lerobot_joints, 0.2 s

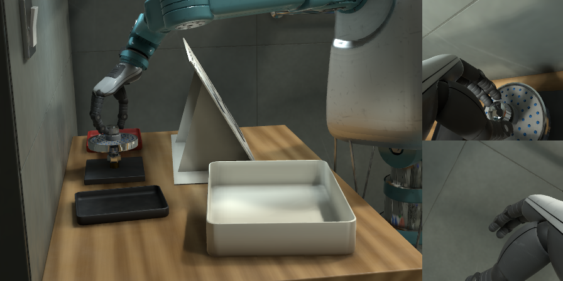R joints -15 28 -26 130 -45 -58 78, 401 -229 50, 54 1 -84, 78 -38 50, 70, tips 15 4 125, 21 89 125, 4 90 125. L joints 86 76 -97 100 53 -94 126, 415 542 112, 1 0 -100, 12 -99 0, 34, tips 15 -22 124, 21 -71 126, 4 -71 126. Torso joints 331. Base. Camera -837 1308 465, 74 -62 -26, -65 -76 -2
{"right_j1.pos": -15.3, "right_j2.pos": 27.7, "right_j3.pos": -26.1, "right_j4.pos": 130.4, "right_j5.pos": -44.8, "right_j6.pos": -57.9, "right_j7.pos": 78.4, "right_grip.pos": 73, "right_thumb_x.pos": 15.2, "right_thumb_y.pos": 4.4, "right_thumb_z.pos": 124.6, "right_index_x.pos": 21.1, "right_index_y.pos": 88.9, "right_index_z.pos": 125.0, "right_middle_x.pos": 4.1, "right_middle_y.pos": 89.5, "right_middle_z.pos": 125.3, "left_j1.pos": 85.6, "left_j2.pos": 75.9, "left_j3.pos": -96.8, "left_j4.pos": 100.4, "left_j5.pos": 53.4, "left_j6.pos": -94.3, "left_j7.pos": 125.8, "left_grip.pos": 35, "left_thumb_x.pos": 15.1, "left_thumb_y.pos": -22.5, "left_thumb_z.pos": 124.4, "left_index_x.pos": 21.3, "left_index_y.pos": -70.8, "left_index_z.pos": 125.8, "left_middle_x.pos": 4.5, "left_middle_y.pos": -71.3, "left_middle_z.pos": 125.7, "t1.pos": 331.4, "forward.pos": 0.0, "left.pos": 0.0, "turn_left.pos": 0.0}

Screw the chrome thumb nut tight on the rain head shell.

{"right_j1.pos": -15.3, "right_j2.pos": 27.8, "right_j3.pos": -26.1, "right_j4.pos": 130.4, "right_j5.pos": -44.8, "right_j6.pos": -57.9, "right_j7.pos": 78.4, "right_grip.pos": 73, "right_thumb_x.pos": 15.3, "right_thumb_y.pos": 4.3, "right_thumb_z.pos": 123.9, "right_index_x.pos": 21.1, "right_index_y.pos": 89.0, "right_index_z.pos": 125.0, "right_middle_x.pos": 4.1, "right_middle_y.pos": 89.7, "right_middle_z.pos": 125.3, "left_j1.pos": 83.8, "left_j2.pos": 68.1, "left_j3.pos": -93.1, "left_j4.pos": 87.2, "left_j5.pos": 63.4, "left_j6.pos": -104.6, "left_j7.pos": 141.5, "left_grip.pos": 23, "left_thumb_x.pos": 15.1, "left_thumb_y.pos": -27.4, "left_thumb_z.pos": 124.4, "left_index_x.pos": 21.3, "left_index_y.pos": -64.0, "left_index_z.pos": 125.8, "left_middle_x.pos": 4.5, "left_middle_y.pos": -65.5, "left_middle_z.pos": 125.7, "t1.pos": 331.4, "forward.pos": 0.0, "left.pos": 0.0, "turn_left.pos": 0.0}
